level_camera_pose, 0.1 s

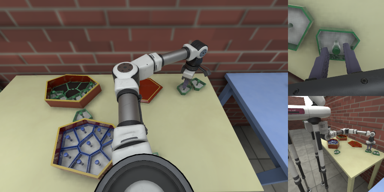R 243 536 541, 0 100 0, -51 0 -86, 28. Base. Head 0 50. Camera 584, 0 76 65, 100 0 0
R561634385500600500449500414028 B500500500 E500500

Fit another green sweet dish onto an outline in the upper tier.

R561636385500600500449500414000
